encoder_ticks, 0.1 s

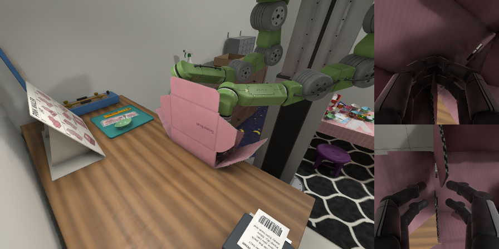R joints 23 -17 73 47 50 -130 -65, 481 -349 837, 0 6 -100, 2 100 6, 33, tips 19 -25 147, 18 24 146, -18 24 146, -18 -24 147. L joints -40 11 52 29 28 -105 12, 511 -130 798, 11 0 -99, -47 88 -5, 0, tips 18 4 144, 18 -5 145, -18 -8 144, -18 4 143. Torso joints 700. Base. Camera 989 162 1287, -60 -59 -54, -69 72 -1
2313,1856,2880,2578,2618,573,1313,33,19,-25,147,18,24,146,-18,24,146,-18,-24,147,1589,2175,2641,2377,2368,857,2180,0,18,4,144,18,-5,145,-18,-8,144,-18,4,143,700,0,0,2048

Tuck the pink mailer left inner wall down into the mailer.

2312,1860,2878,2574,2618,574,1313,24,19,-20,147,18,20,146,-18,20,146,-18,-20,147,1591,2185,2619,2369,2362,873,2171,0,18,-24,125,18,36,114,-18,32,116,-18,-35,114,699,0,0,2048
